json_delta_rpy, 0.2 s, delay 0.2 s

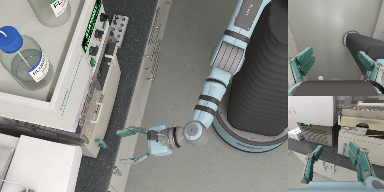R 592 -523 1096, 28 -89 -37, -95 -30 1, 76. L 261 439 1435, 0 0 -100, 0 -100 0, 120. Camera 828 -338 2226, -34 -14 -93, -23 97 -6

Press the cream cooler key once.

{"right": {"position": {"x": 0.7, "y": 0.4, "z": 0.1}, "rotation": {"roll": 0.0, "pitch": 0.1, "yaw": 0.2}, "grip": 1.00}, "left": {"position": {"x": 0.5, "y": -0.1, "z": -0.1}}}
